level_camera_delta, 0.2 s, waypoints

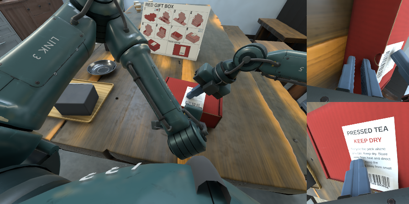R 139 329 345, -49 84 23, 79 54 -31, 0. L 127 368 271, 29 62 73, 24 -79 57, 12. Base. Head 18 47. Camera 418, 0 73 69, 100 0 0

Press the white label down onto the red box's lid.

R497499486497499500501 L501500502500500500501
